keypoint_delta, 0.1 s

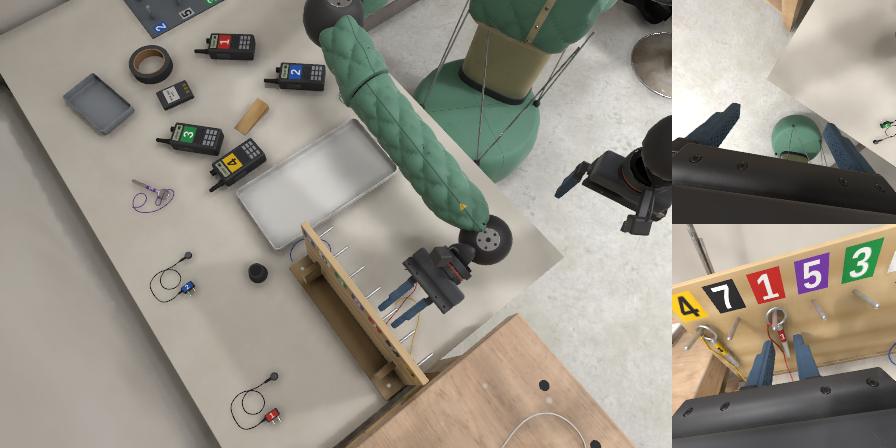R 95 800 117, -76 34 -56, -59 0 81, 26. L 443 714 285, 0 100 0, -85 0 53, 110. Camera 916, 0 94 34, 100 0 0

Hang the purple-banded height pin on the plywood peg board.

R503495520516508488506508492 L500500500500501499500501499
